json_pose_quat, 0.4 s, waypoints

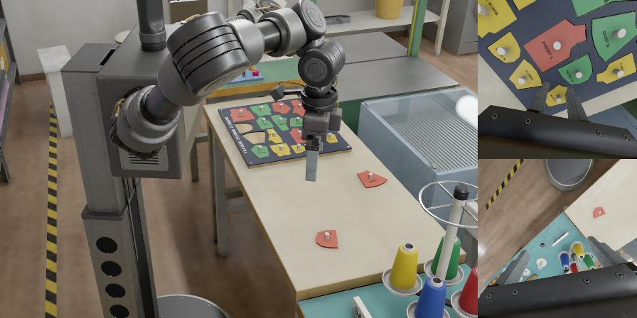R 439 -294 434, 0 0 -100, 13 99 0, 110. L 499 520 59, 0 0 -100, 34 94 0, 32. Base. Camera 383 -1244 1033, -9 84 -54, 100 10 -1
{"right": {"position": [0.439, -0.294, 0.434], "rotation": [0.002, -0.066, -0.998, 0.000], "gripper": 0.110}, "left": {"position": [0.499, 0.520, 0.059], "rotation": [0.001, -0.174, -0.985, -0.002], "gripper": 0.032}, "base": [0.000, 0.000, 0.000]}

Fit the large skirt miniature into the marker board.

{"right": {"position": [0.439, -0.295, 0.434]}, "left": {"position": [0.584, 0.392, 0.059], "rotation": [0.001, -0.207, -0.978, -0.002]}}
